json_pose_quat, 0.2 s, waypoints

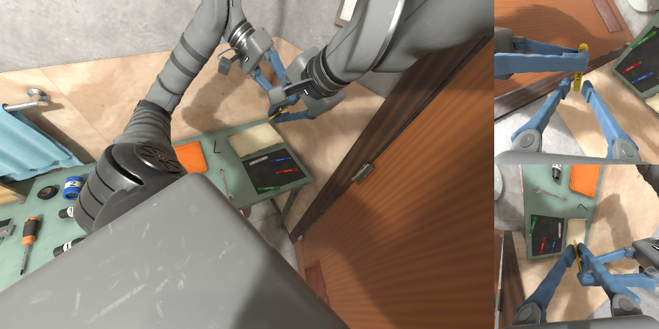R 367 264 391, 14 59 -80, -4 81 59, 3. L 422 272 404, 23 -73 -64, 14 68 -72, 24. Camera 71 55 638, 42 45 -79, 73 -68 0
{"right": {"position": [0.367, 0.264, 0.391], "rotation": [0.075, 0.003, 0.948, 0.309], "gripper": 0.003}, "left": {"position": [0.422, 0.272, 0.404], "rotation": [0.137, 0.019, 0.907, -0.399], "gripper": 0.024}}

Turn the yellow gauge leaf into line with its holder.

{"right": {"position": [0.368, 0.264, 0.391], "rotation": [0.075, 0.003, 0.948, 0.310], "gripper": 0.000}, "left": {"position": [0.444, 0.272, 0.410], "rotation": [0.157, 0.016, 0.944, -0.291]}}
